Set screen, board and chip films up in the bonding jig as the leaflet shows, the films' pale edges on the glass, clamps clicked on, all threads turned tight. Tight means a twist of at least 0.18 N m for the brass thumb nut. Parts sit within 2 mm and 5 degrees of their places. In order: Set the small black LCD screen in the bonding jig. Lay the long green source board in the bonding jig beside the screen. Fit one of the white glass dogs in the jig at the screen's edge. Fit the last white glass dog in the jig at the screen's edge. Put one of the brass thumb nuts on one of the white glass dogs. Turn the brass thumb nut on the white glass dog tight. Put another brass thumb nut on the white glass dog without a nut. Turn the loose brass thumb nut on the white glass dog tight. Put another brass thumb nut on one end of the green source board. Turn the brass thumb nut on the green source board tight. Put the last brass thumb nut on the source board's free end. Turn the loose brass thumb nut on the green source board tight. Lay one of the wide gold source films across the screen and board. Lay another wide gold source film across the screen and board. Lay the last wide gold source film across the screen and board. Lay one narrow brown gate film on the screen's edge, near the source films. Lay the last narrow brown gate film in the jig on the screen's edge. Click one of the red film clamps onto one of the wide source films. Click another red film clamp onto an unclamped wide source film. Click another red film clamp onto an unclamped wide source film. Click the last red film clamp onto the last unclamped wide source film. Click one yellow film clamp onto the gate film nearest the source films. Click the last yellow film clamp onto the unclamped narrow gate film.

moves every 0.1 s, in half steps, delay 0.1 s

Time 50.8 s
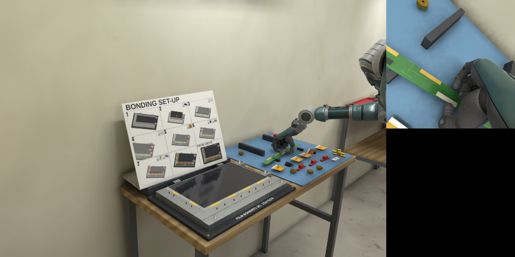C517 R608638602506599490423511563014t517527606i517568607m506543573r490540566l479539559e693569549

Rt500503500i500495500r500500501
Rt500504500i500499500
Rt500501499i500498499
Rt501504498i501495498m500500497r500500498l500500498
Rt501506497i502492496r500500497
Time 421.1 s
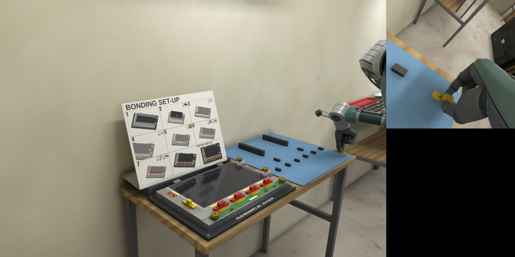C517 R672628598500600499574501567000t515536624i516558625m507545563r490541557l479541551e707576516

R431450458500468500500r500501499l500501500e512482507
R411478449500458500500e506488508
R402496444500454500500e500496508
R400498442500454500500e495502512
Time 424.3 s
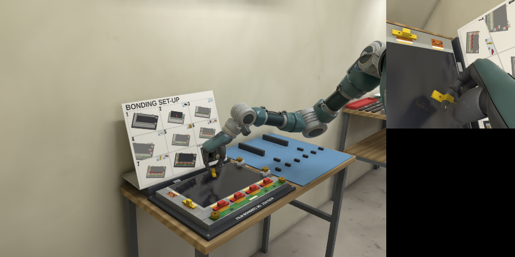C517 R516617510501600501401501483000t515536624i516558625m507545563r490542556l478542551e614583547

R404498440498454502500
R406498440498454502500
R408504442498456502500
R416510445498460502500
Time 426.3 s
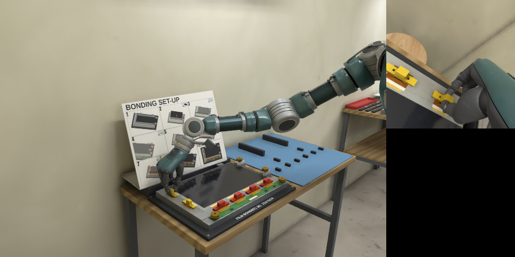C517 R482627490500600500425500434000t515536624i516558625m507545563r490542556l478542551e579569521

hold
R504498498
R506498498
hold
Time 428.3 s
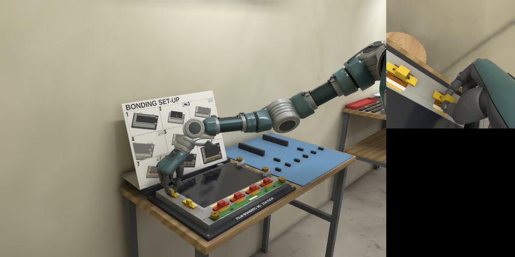C517 R482628490499600501424500435000t515536624i517557624m507545563r490543556l478542551e579569520

hold
hold
Rt503522491i503480491
R506494496t501507498i501493498
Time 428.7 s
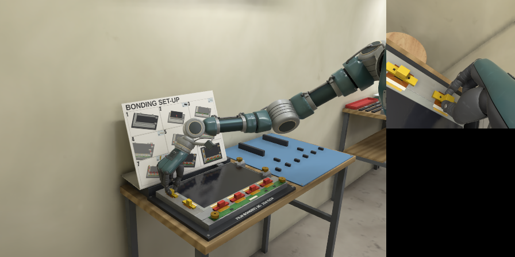C517 R483627490499600500424500435000t515537624i517557624m507545563r490543556l478542551e580570521

R506496494t500499500i499500500
Rt499498500i497501500
Ri499501499
Rt500498500i499501499
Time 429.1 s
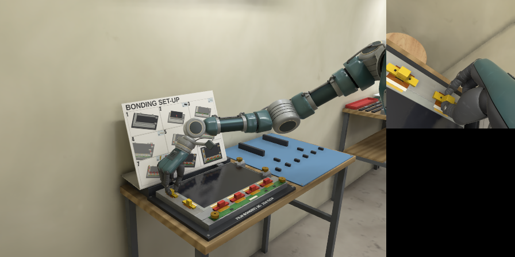C517 R483627490499600500424500435003t514534624i517560625m507545563r490543556l478542551e580570521

Rt500493500i499505500m500500502r500499501l500499501
Ri499507501m500501504r500498504l500500503
R502498502m500499506r500499504l501498505
Ri499502500m500499504r500499503l500499503
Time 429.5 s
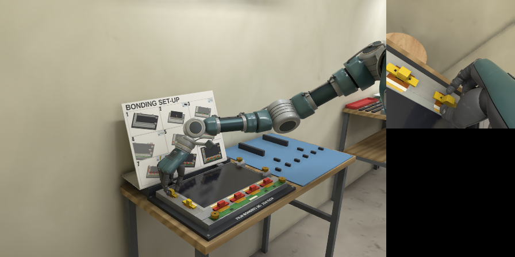C517 R483627490499600500424500435012t514528624i516565625m507545566r490541559l478541553e580569521

Ri499500500m500498505r500499505l501498503
Rr500499505l501499503
Rm500499504
Rl500500502
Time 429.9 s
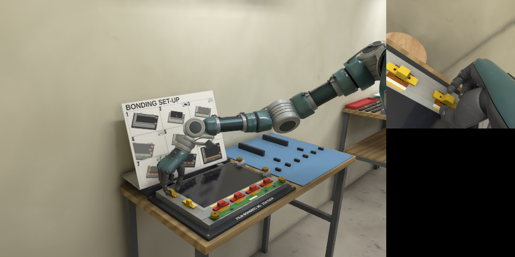C517 R483627490499600500424500435013t514527624i515567625m507543572r490540565l479539558e580569521

R504486500t501496500i500504500
R504466500m499501501l500500501
R510442495
R519424489500502500500
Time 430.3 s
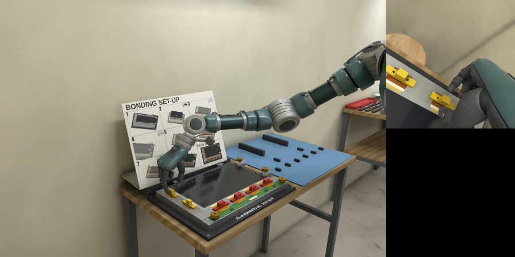C517 R483623490499600500424500435018t515524624i515570625m506543574r490540566l479539559e580569522

R540428473500506500500
R566452458500510500500
R583474445500514498500
R589482442500514498500
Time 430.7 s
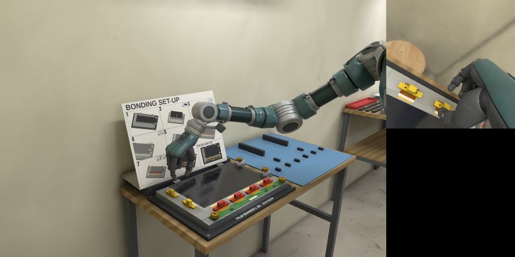C517 R493611484499600500421499439019t515523624i515571625m506544574r490540566l479539559e585572529

R588484440500514500500
R589486442500514500500
R588484440500514498500
R588484440500512498500
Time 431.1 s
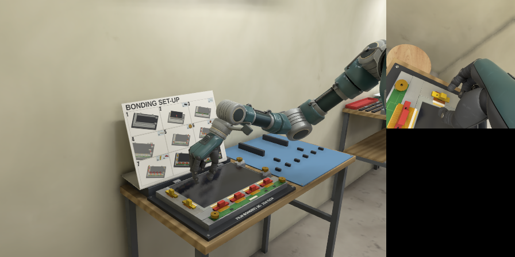C517 R511607472499600500415499447019t515523624i515571625m506544574r490540566l479539559e595580531

R588486440500512498500
R589486442500514498500
R585486443500514500500
R581486445500512500500
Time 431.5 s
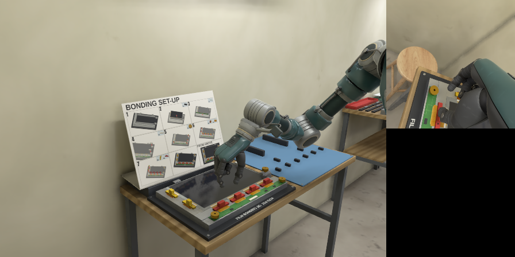C517 R529604460500600500410500456019t515523624i515571625m506544574r490540566l479539559e601586528

R571488453500510498500
R554490465500508498500
R533494476
R515498489500502500500
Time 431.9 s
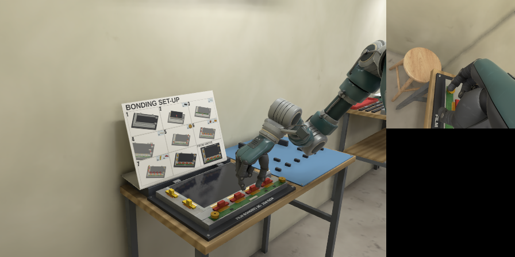C517 R542602451500600500407500462019t515523624i515571625m506544574r490540566l479539559e606591522

hold
hold
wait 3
R502500496
hold
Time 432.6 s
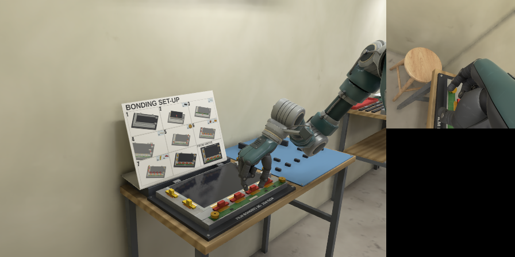C517 R543602451500600500407500463019t515523624i515571625m506544574r490540566l479539559e606591522

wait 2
Rt500493500i500506500
Rt500488500i500512500
R502500498t500483500i500516500
Rt500482500i500517500
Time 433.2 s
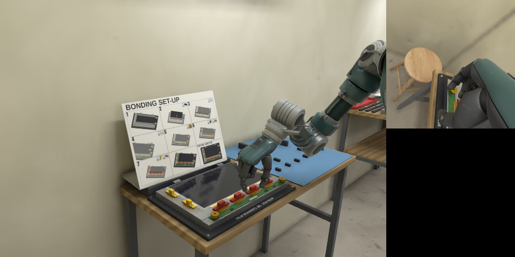C517 R543602451500600500407500463028t515517624i515577625m506544574r490540566l479539559e606591521

Rt500482500i500517500
Rt500483499i500516498
Rt500488499i500511498
Rt500493499
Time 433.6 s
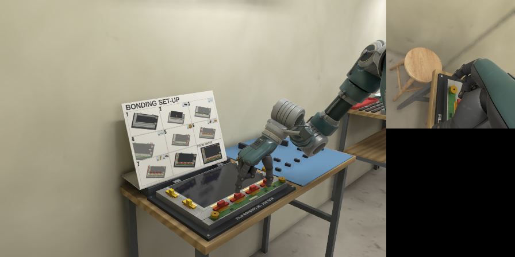C517 R543602451500600500407500463062t515494624i515599625m506544574r490540566l479539559e606591521

hold
hold
hold
hold
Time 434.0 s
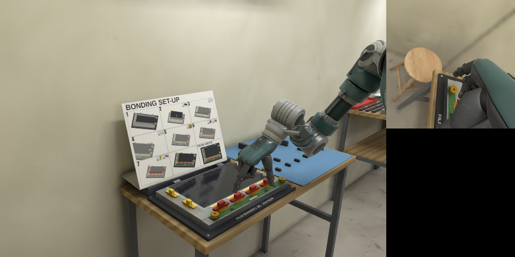C517 R543602450500600500407500463072t515488623i515605624m506544574r490540566l479539559e606591521

hold
hold
hold
hold
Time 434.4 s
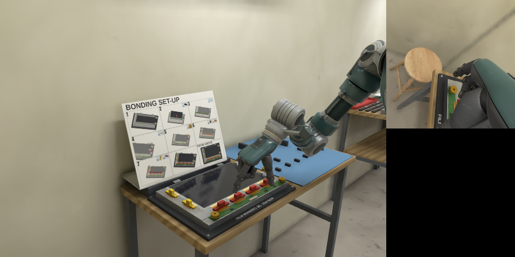C517 R543602450500600500407500463072t515488623i515605624m506544574r490540566l479539559e606591521

hold
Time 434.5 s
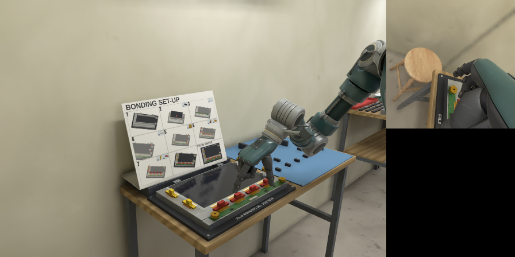C517 R543602450500600500407500463072t515488623i515605624m506544574r490540566l479539559e606591521

hold
hold
hold
hold
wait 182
done
